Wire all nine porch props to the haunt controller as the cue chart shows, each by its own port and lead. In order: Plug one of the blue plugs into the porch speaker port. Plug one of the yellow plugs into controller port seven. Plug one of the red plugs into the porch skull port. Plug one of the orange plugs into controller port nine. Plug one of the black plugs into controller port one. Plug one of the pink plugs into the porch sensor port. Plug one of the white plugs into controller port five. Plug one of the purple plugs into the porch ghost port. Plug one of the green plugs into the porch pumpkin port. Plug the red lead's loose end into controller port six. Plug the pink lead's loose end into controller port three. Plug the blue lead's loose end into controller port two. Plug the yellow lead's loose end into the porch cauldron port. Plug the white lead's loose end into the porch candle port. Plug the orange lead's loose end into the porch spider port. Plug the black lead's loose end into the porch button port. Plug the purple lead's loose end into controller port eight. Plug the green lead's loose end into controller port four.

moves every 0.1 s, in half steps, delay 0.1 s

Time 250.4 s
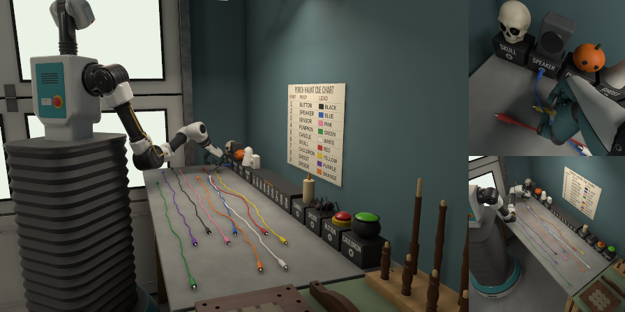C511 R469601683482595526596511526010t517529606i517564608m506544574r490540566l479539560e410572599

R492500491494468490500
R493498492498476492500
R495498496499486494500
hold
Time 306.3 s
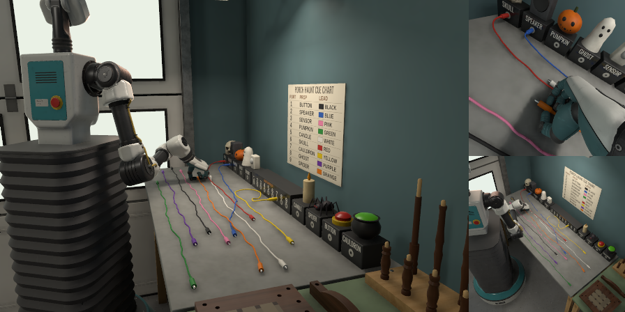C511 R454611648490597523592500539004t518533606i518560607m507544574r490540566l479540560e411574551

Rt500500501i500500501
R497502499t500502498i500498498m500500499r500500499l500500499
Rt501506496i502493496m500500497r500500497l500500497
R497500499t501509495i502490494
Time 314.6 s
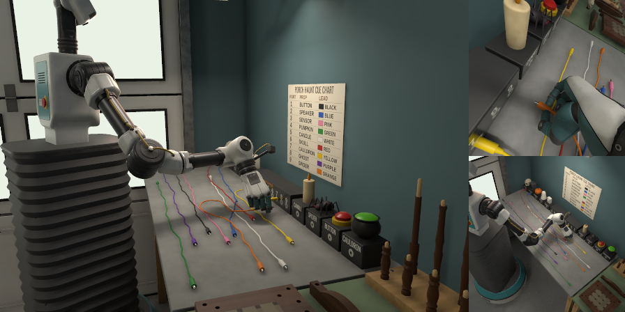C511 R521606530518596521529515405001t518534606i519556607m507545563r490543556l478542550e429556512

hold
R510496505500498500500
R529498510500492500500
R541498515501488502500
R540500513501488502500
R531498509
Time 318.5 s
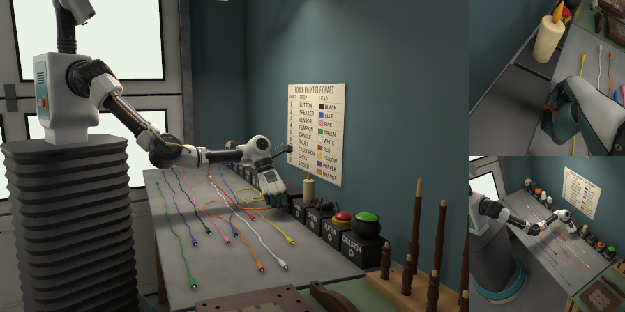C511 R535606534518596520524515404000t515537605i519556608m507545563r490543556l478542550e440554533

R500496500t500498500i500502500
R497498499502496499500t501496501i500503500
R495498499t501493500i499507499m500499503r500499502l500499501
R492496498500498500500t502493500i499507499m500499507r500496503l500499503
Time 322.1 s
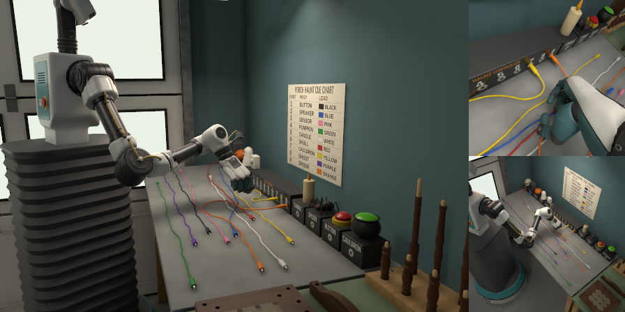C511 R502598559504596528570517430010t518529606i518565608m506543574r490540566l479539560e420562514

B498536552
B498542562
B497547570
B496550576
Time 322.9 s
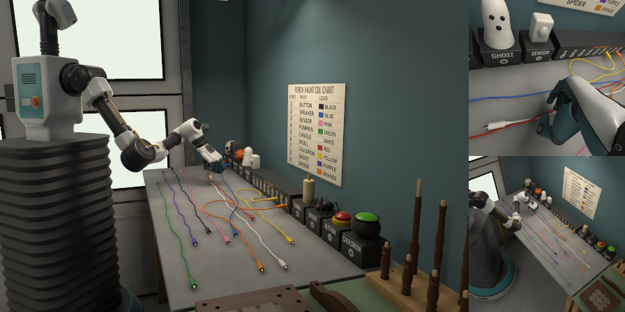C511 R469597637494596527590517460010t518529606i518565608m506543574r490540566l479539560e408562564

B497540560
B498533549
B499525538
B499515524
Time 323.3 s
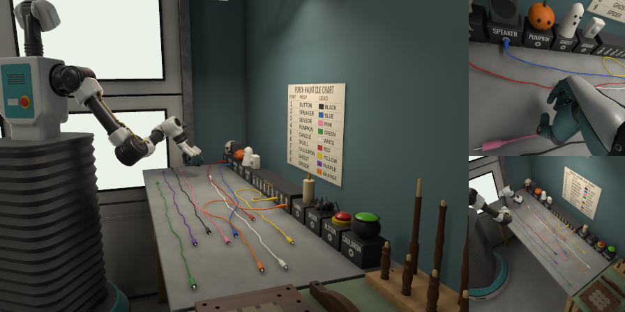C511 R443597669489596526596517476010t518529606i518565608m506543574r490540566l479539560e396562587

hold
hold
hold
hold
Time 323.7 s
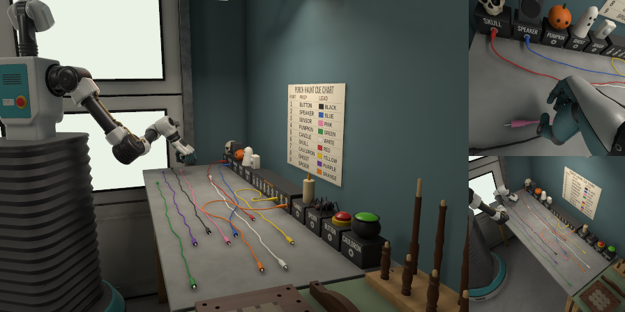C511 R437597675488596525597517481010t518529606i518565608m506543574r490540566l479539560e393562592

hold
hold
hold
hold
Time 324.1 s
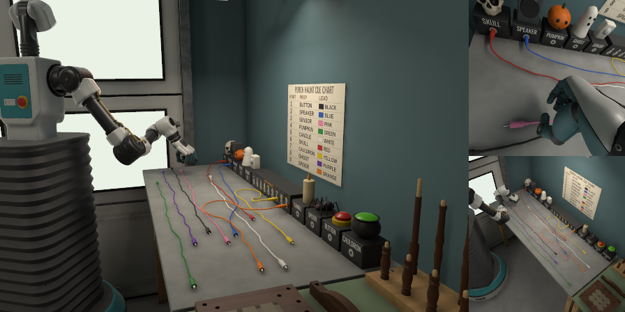C511 R437597675488596525597517481010t518529606i518565608m506543574r490540566l479539560e393562591

hold
R485500514501490497500
R468502528501480495500
R455504541502470492500
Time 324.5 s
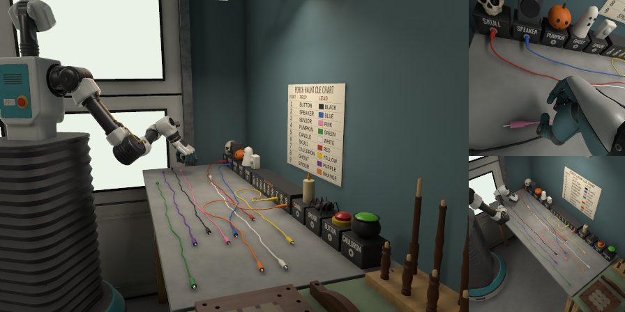C511 R436597676488596525597517482010t518529606i518565608m506543574r490540566l479539560e392563592

R452504548503466489500
R452506548503464489500
R450506549501462490500
R449506547502462492500
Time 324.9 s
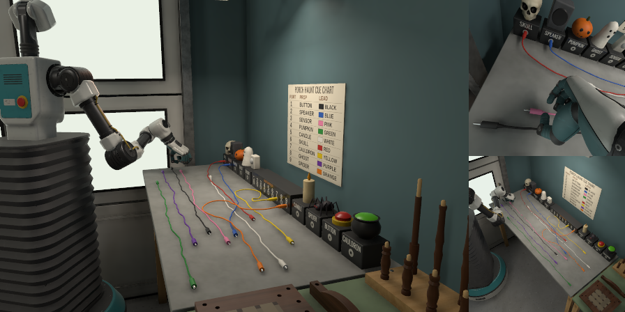C511 R427599684489596524599511504010t518529606i518565608m506543574r490540566l479539560e382569597

R450506549504464491500
R451506546504464491500
R452506545504466491500
R458504539502470492500
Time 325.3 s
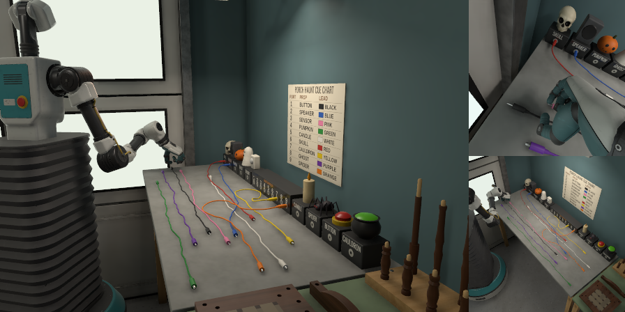C511 R418601693489597522596505529010t518529606i518565608m506543574r490540566l479539560e372574602

R469502530501478495500
R481500516502488496500
R491500505
R497498499500498500500
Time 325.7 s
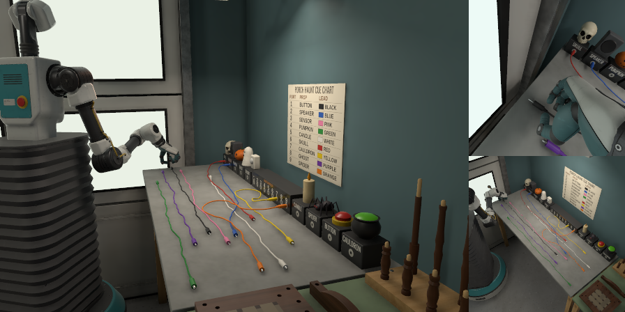C511 R412602700489597522590500543010t518529606i518565608m506543574r490540566l479539560e366575605

hold
R499496498500500500500
R502502503
R509514511500498500500
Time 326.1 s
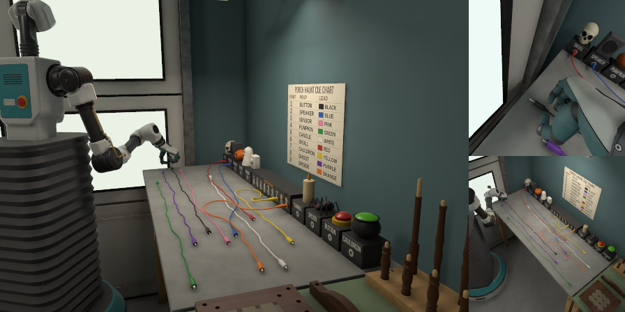C511 R412602700489597522590500544010t518529606i518565608m506543574r490540566l479539560e366575605

R512522516500496500500
R511524514500496500500
R505522509
R499522503
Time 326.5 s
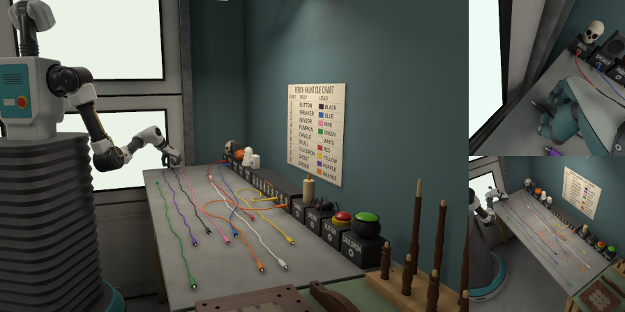C511 R414606702488597521589500546010t518529606i518565608m506543574r490540566l479539560e367575607

R497520499
R497516499
R499510498
hold
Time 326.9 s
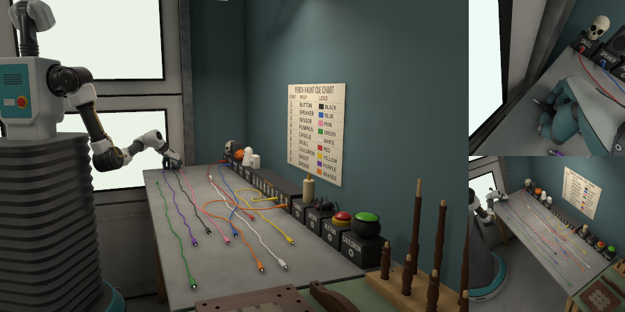C511 R414610703488597521589500546010t518529606i518564608m506543574r490540566l479539560e366575607

hold
Rt500505500i501495500
hold
hold
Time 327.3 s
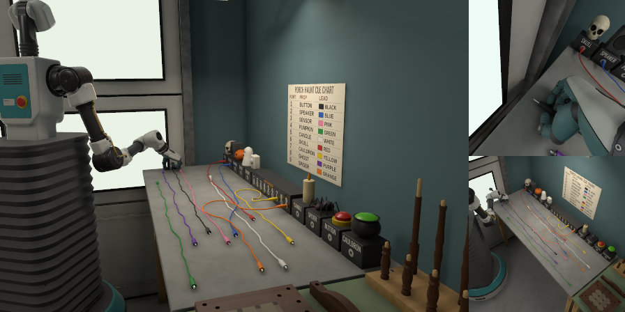C511 R414611703489597522589500546006t518531606i518562608m506543574r490540566l479539560e366575607

Ri500496501
Ri500496501
Rt500498501i500498501
Rt500502499i500497498m500500499r500500499l500500499
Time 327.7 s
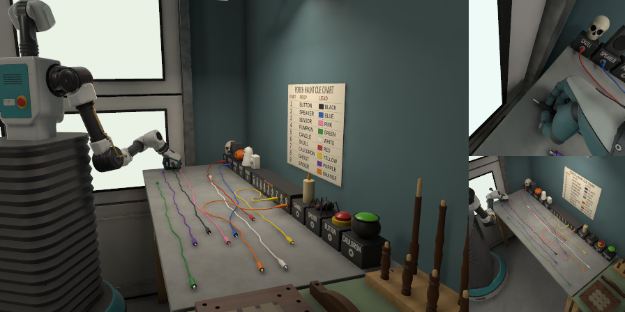C511 R414610703489597522589500546002t518533606i519558608m506543574r490540566l479539560e366575607

Rt501507497i501494496m500500497r500500497l500500498
Rt501511494i502491494m500500497l501500497
R497492499t501509495m500500497r500500497
R497482499t501510496i502491496m500500497r500500497l501501497
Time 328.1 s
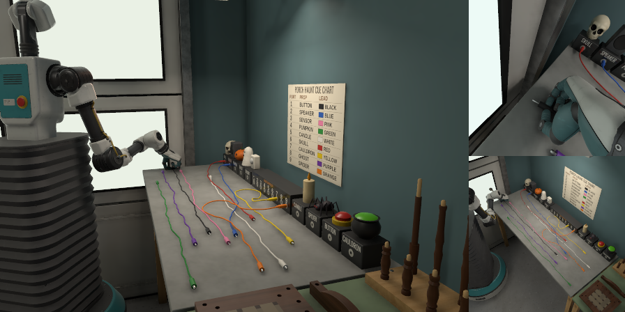C511 R414611702489597522589500546000t518535604i519557606m506543571r491540563l479539557e366575607

R497472499t501508497i501492497m500500497
R497466499t501504499i500495499m500500497r499500497l500500498
R497458499t501503499i500496498m500500497l500500498
R500452500i500496498m500500497r500501497l500500498
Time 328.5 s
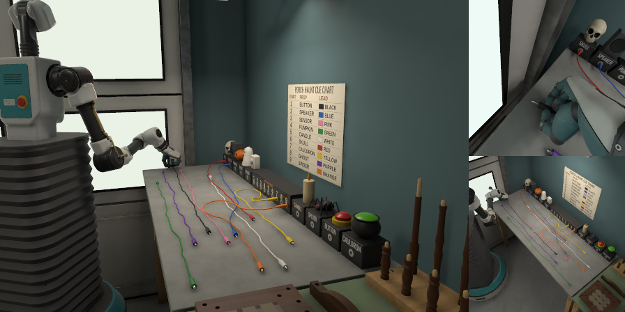C511 R414607702488597522589500546000t518535605i519557608m506543568r490540560l479540555e367575607

R500456500m500500497l500501498
R497464499m500501498r500501498
R497478499
R497488499m500501499r499501499l500501499
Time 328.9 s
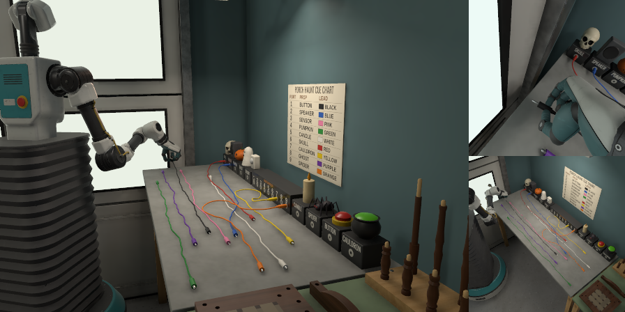C511 R414599702488597522589500546001t518535606i519557608m506544564r490541557l479540552e369574608

hold
hold
R509496492501512502500
R520496483500524504500
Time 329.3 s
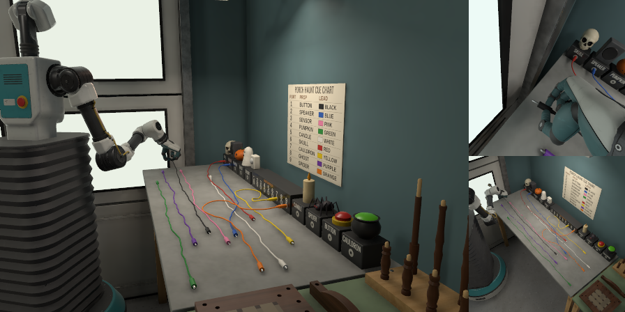C511 R414598702488597522589500546001t518535606i519557608m506545563r490542556l478541551e369574608

R530496475499534505500
R533496473499540505500
R533496473500542507500
R533496473500542507500
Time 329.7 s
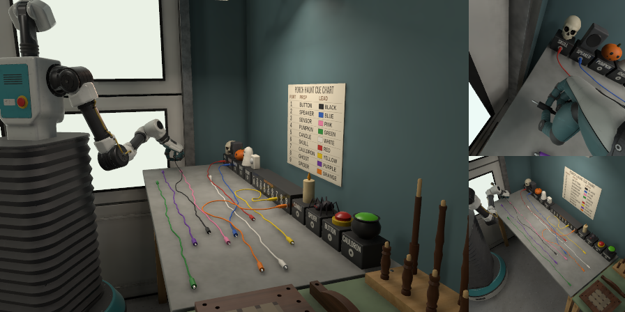C511 R420598698490597524597504524001t518535606i519557608m506545563r490542556l478541551e371573608

R532496472500540507500
R530496473498540508500
R533496473498542508500
R533494473500542507500
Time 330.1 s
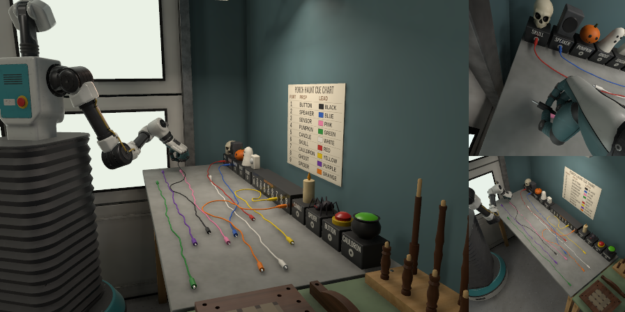C511 R427598693491596526599510497001t518535606i519557608m506545563r490542556l478541551e375572609

R531494474500542507500
R531496474500540507500
R533496473497540507500
R532496472497540507500
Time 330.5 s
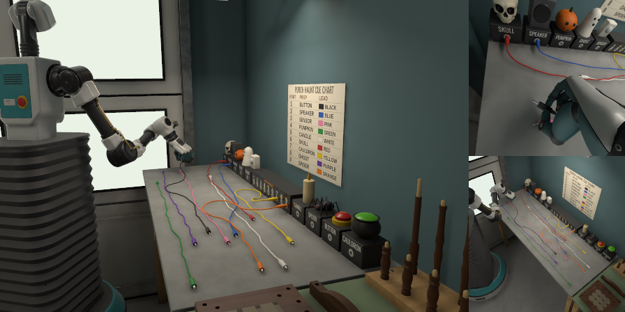C511 R434598688494596528594515469001t518535606i519557608m506545563r490542556l478541551e380569611

R528494476499536505500
R522494482500528504500
R512494488499516503500
hold
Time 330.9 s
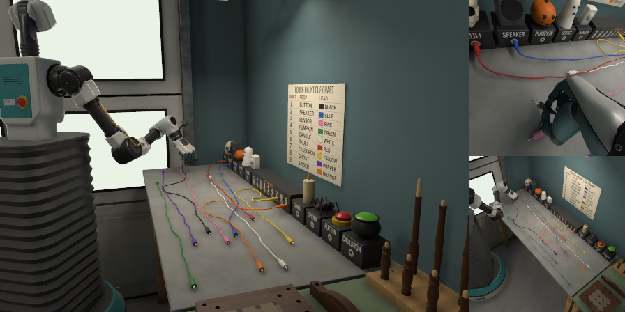C511 R439598684497596528584518449001t518535606i519557608m506545563r490542556l478541551e384567613

hold
hold
B501498496
B502494485
B505488470
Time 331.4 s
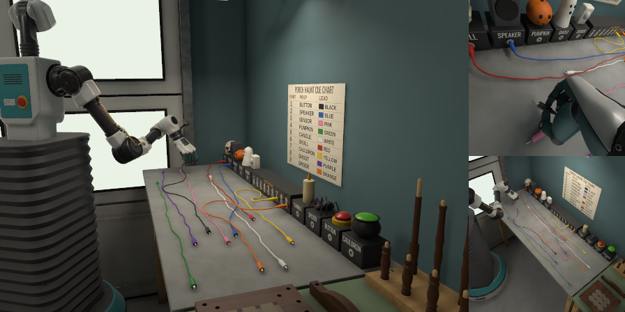C511 R440597683497596528583518447001t518535606i519557608m506545563r490542556l478541551e385566613

B507482454
R502500499 B509477442
B510473434
B510470428
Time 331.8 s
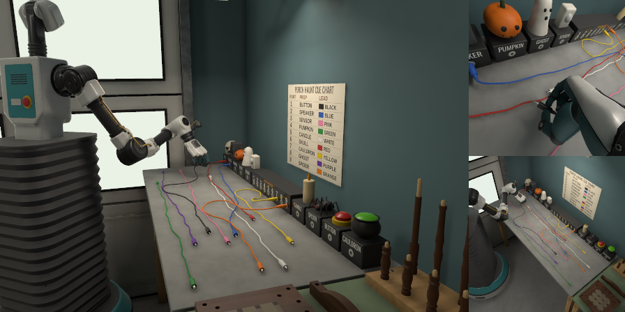C511 R456598667500596528576518438001t518535606i519557608m506545563r490542556l478541551e393566603

B510470427
B510472431
B509476439
B507480449
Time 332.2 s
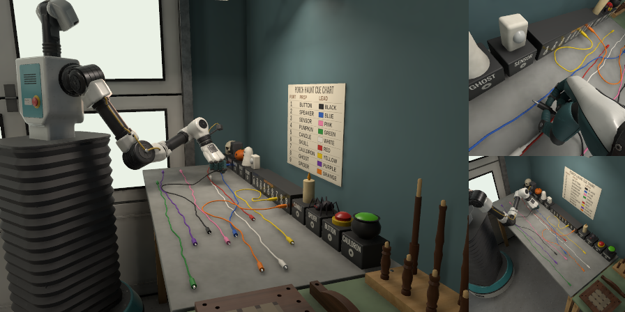C511 R481598630506596527560518422001t518535606i519557608m506545563r490542556l478541551e404566585

B505486463
B503492480
hold
hold
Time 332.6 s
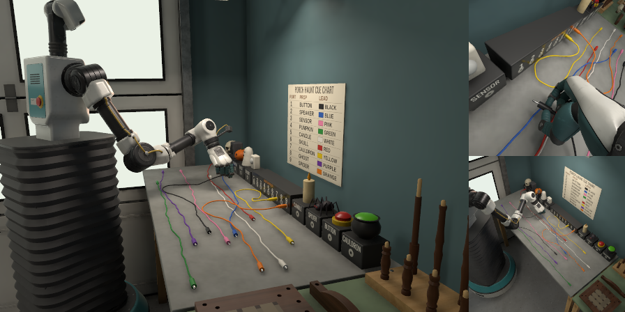C511 R488598614509596527553518417001t518535606i519557608m506545563r490542556l478541551e407567574

hold
hold
hold
hold
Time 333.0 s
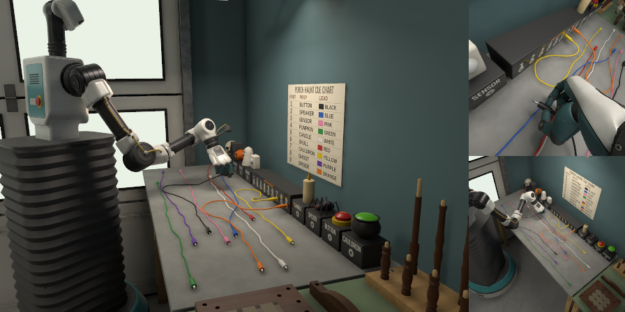C511 R488598614509596526553518417001t518535606i519557608m506545563r490542556l478541551e407567574

hold
hold
R504500491499510498500
R511506479499520498500
R519510470499528498500
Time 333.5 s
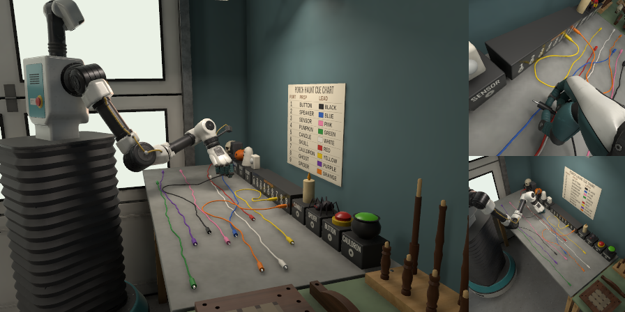C511 R488598614510596526552518416001t518535606i519557608m506545563r490542556l478541551e408566574

R522512466499530498500
R528518469498528497500
R531524477498524497500
R529522490499516498500
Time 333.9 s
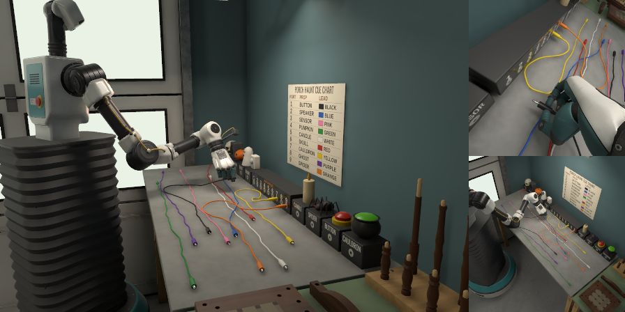C511 R493601607516596523535516408001t518535606i519557608m506545563r490542556l478541551e411565574

R521518499
R510508501
hold
R497496499
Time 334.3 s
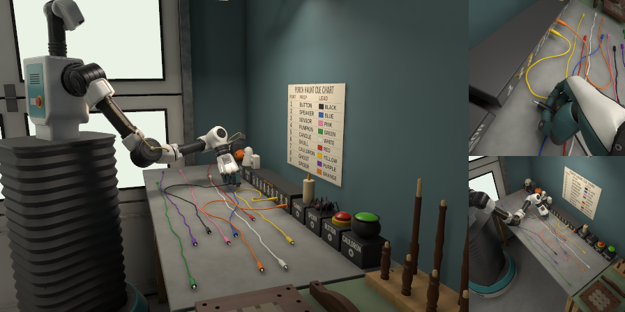C511 R498606606518596521528516405001t518535606i519557608m506545563r490542556l478541551e413563578

hold
hold
R517498506499496498500
R537498511501490497500
R543498514502490499500
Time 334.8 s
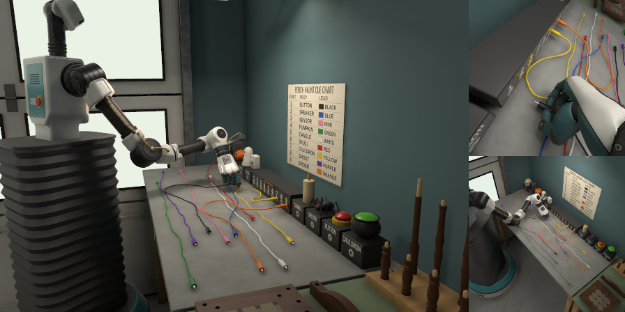C511 R499606606518596521529516406001t518535606i519557608m506545563r490542556l478541551e413563579

R534498510500492500500i501495497r500501499
R525496506i501496498
R516496504
R512494504
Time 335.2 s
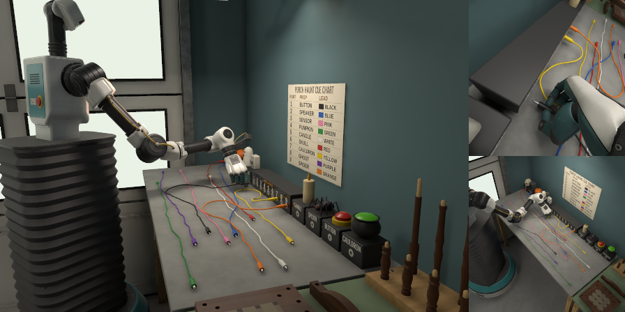C511 R506606609517596522534516407001t518535606i519557607m506545563r490543556l478541551e417560584

R509496504
R509496504
R508496502
hold
